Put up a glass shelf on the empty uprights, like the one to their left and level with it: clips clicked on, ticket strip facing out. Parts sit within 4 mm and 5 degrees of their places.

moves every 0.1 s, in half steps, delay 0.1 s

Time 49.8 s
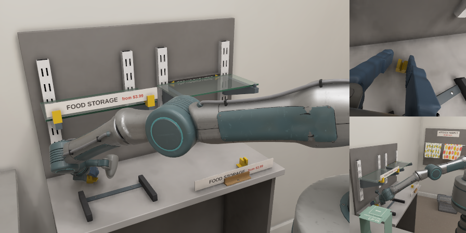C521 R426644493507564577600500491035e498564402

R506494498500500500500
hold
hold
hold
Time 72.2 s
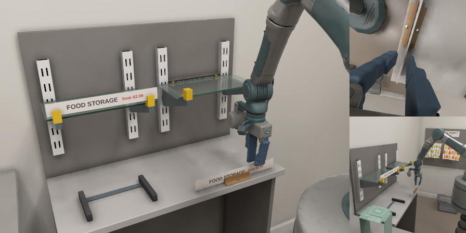C521 R563641495500600500457500590026e571497444

R501536494500498500500
R503534493
R503526493
hold
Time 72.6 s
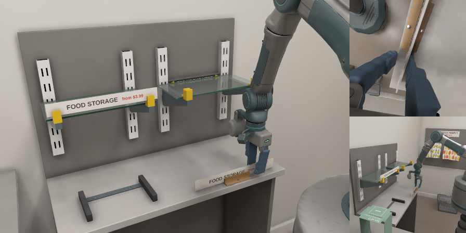C521 R563648494500600500456500590026e571501447

hold
hold
R501498498500500500474
hold
hold
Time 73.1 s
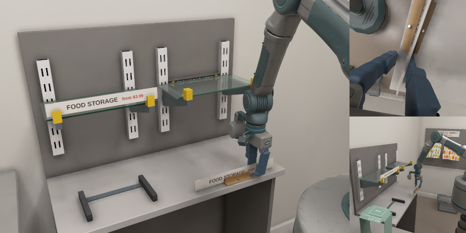C521 R563648494500600500456500590026e571502447

hold
hold
hold
hold
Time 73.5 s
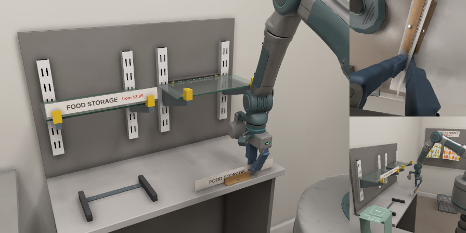C521 R563648494500600500456500590003e571502447

hold
R501484498
R502468496
R503442490
R504420482
R506396474
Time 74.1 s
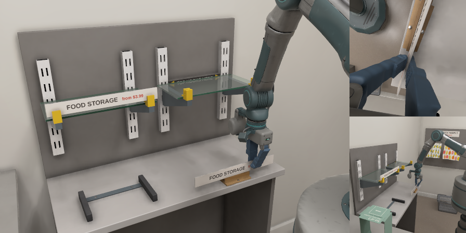C521 R563641493500600501456500590003e572493443

R509382467
R506376474
R500374487
R491376509
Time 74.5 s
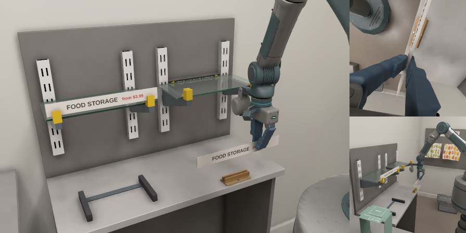C521 R564618488500600501456499590003e574476430

R485378526500500500500
R482382542
R479384552
R477390562
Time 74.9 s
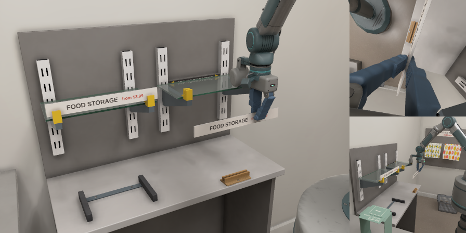C521 R562597493501600501456499590003e575469423

R478396567501500503500
R480406573
R482418574
R484444565
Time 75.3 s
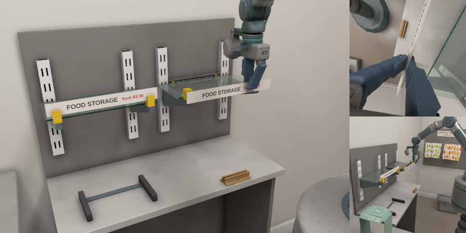C521 R557574508500600501456499590003e574470424

R484470555
R490498535
R492510521
R498510508
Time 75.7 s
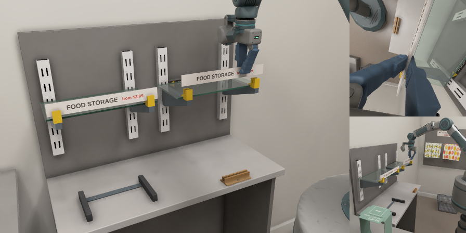C521 R554569518500600501456499590003e572475428

hold
hold
hold
hold
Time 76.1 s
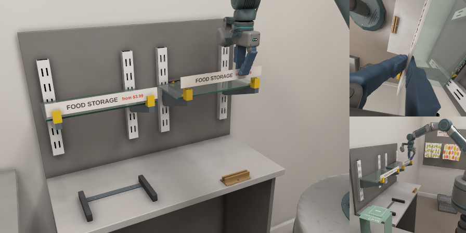C521 R554570519500600501456499590003e572476429

R502504496500502500500
R502512496
R502518496
R502518496
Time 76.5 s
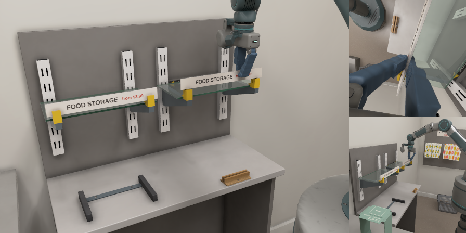C521 R554572519500600501457499590003e572476430

R502516496
R502514496
R502508496
hold
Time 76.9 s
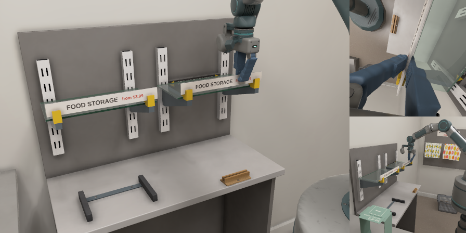C521 R554576519500600501457499590003e572477431

hold
R501500498500500500528
hold
hold
hold
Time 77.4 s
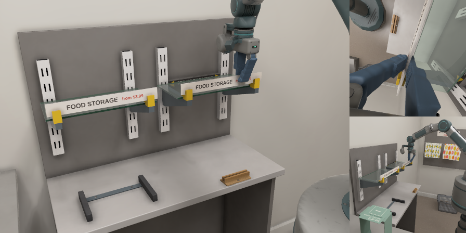C521 R554576519500600501457499590022e572478431

hold
hold
R503488499
R501478503
R499454502
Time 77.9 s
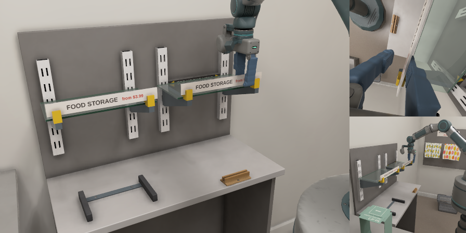C521 R554575519500600501457499590034e572477431

R500432500
R505410489502500501540
R514404471500500500540
R522406453500500500540
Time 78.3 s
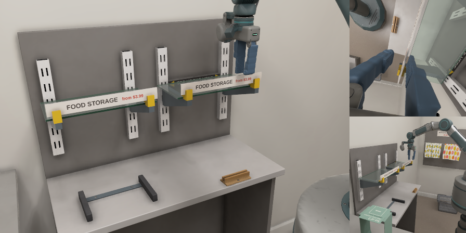C521 R554562518500600502457498590042e573472425

R528416440500500500537
R529434445
R520456458
R511478477
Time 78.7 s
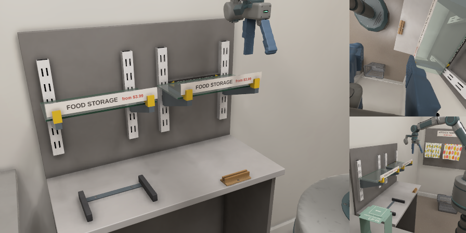C521 R559548509500600502457498590090e576464416

hold
R502496496
hold
hold
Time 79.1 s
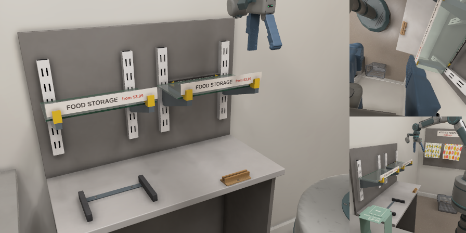C521 R560545506500600502457498590090e577462413

hold
hold
hold
hold
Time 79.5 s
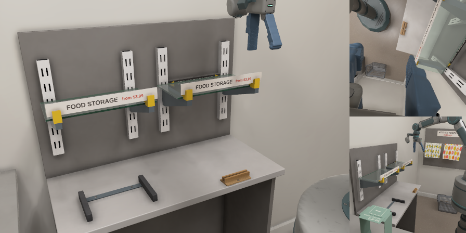C521 R560545506500600502457498590090e577462413

hold
hold
hold
hold
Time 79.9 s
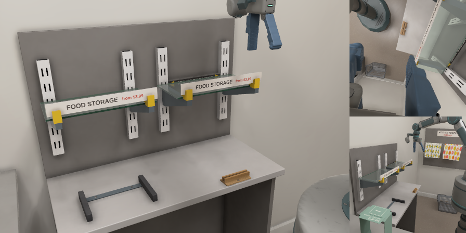C521 R560545506500600502457498590090e577462413

done
